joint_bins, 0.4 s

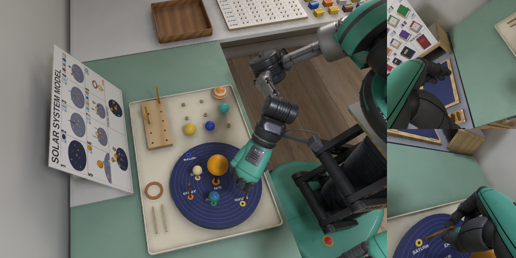R joints 57 25 -46 117 40 -88 27, 490 6 159, 3 3 -100, 82 57 4, 0, tips 15 39 125, 16 56 126, 6 44 69, -9 41 61, -21 40 55. L joints 71 75 -25 136 81 -100 52, 404 252 320, 0 -1 -100, -100 -1 0, 96, tips 15 12 123, 21 -106 124, 4 -106 125, -12 -107 122, -28 -104 102. Torso joints 203. Base. Camera 717 257 911, -17 -52 -84, -94 34 -2

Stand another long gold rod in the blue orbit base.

121 131 125 128 123 137 127 0 128 128 128 128 128 128 128 128 128 128 128 128 128 128 128 128 128 128 128 128 128 128 255 128 128 128 128 128 128 128 128 128 128 128 128 128 128 128 128 128 128 128
